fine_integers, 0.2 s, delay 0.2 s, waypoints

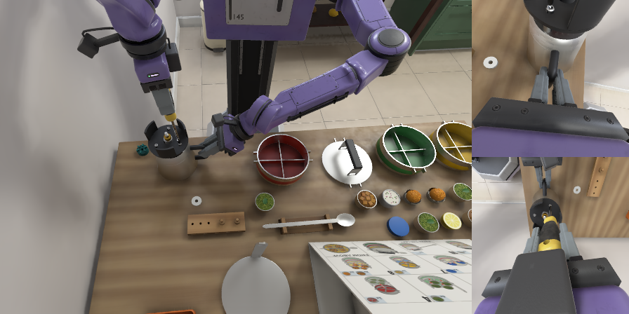R 546 -205 289, 0 0 -100, 96 30 0, 33. L 522 -150 62, 10 -76 -65, -99 -13 0, 14. Base. Camera 895 -59 674, -50 0 -87, -2 100 1
54553,-20503,28868,18634,25259,51,3300,52231,-15005,6198,18313,-16050,8510,1370,0,0,0

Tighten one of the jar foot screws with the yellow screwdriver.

54584,-20520,28195,14801,27700,11,2308,52161,-14940,6210,18308,-16004,8530,0,13,1,-8
